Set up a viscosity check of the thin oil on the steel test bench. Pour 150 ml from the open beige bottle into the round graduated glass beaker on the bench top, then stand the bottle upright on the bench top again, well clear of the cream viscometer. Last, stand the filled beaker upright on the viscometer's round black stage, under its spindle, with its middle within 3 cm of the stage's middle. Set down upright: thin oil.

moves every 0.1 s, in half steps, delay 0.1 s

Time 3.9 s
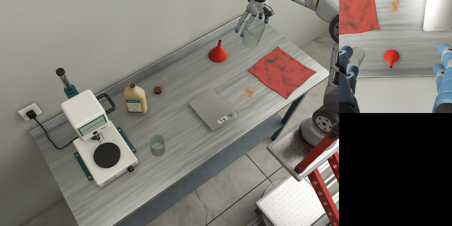C559 R591741512500600500418500443126t518426647i518574647m482574647r482426647e647672437

hold
B500505500
B500518500
B500534500
B500548500
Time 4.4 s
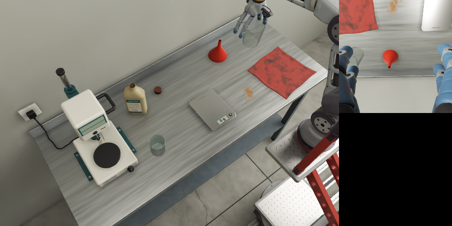C559 R585741508500600500418500443126t518426647i518574647m482574647r482426647e641672433

B500553500
B500551500
B500541500
B500525500
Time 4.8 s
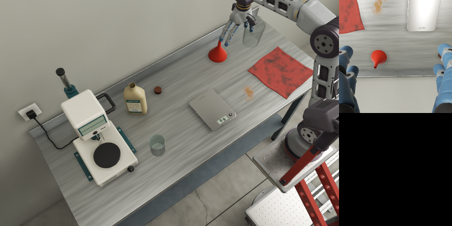C559 R568741496500600500418500443126t518426647i518574647m482574647r482426647e624672421

hold
hold
hold
hold
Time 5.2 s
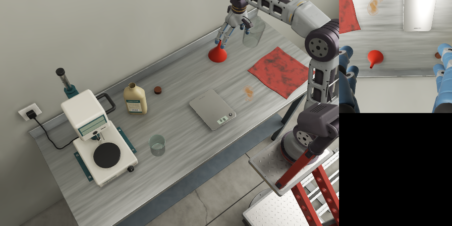C559 R566741495500600500418500443126t518426647i518574647m482574647r482426647e622672420

hold
R491510495503498502500t500501500i500499500m500499500r500501500
R483524490508498502500t500504500i500496500m500496500r500504500
R471542483516496505500t500508500i500492500m500492500r500508500
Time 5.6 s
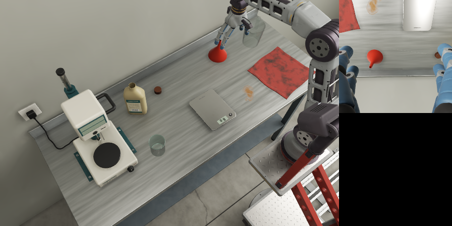C559 R565743494499600502418501443126t518428647i518572647m482572647r482428647e623672418

R459558478521492508500t500510500i500490500m500490500r500510500
R449570472525488513500t500510500i500489500m500489500r500511500
R442576473526486515500t500508500i500490500m500490500r500511500
R439576473527484518500t500506500i500496500m500496500r500504500
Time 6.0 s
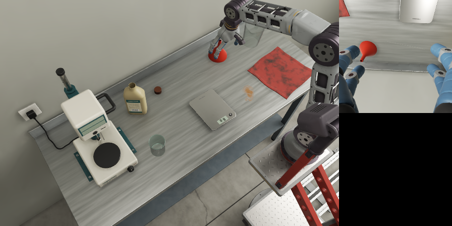C559 R554757490491598518423505437104t518440647i518560647m482560647r482441647e623670413

R438574475528482519500t500505500i500496500m500496500r500504500
R437568477526482520500t500502500i500500499m500500499r500500499
R434562477523480520500t500502501i500488501m500488501r500512501
R434558477522478522500t500497500i500500499m500500499r500500499
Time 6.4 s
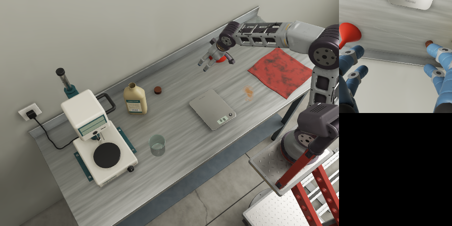C559 R541772485475591533431507428095t518444647i518556647m482556647r482445647e620670411

R434554477521476524500t500501500i500498500m500498500r500501500
R432552478518476525500t500504500i500495500m500495500r500505500
R429548474515476525500t500514500i500480500m500480500r500519500
R427546473514474524500t500501499i500501500m500501500r500499500
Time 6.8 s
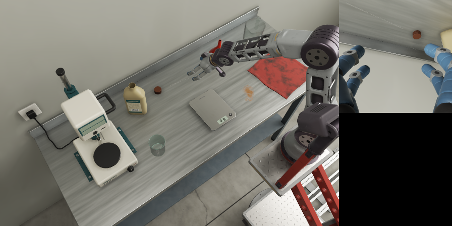C559 R526782480455580539443507418083t518448647i518548647m482548647r482452647e614673413

R427544473512474523500t500498499
R428544472511474525500
R428544469510472527500
R428544469508472526500
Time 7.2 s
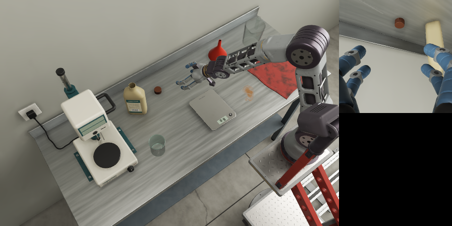C559 R510791474435568534458505409091t518446647i518553647m482553647r482447647e603678418

R430546470505472526500
R431548471505474526500
R433550472503474527500
R434554475503472527500
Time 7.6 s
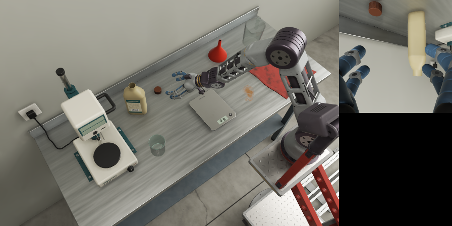C559 R495800467418553522475502403091t518446646i518554647m482554647r482446647e590687426

R434558477503472527500
R437560484501476526500
R443556490499480521500
R455542497501488514500
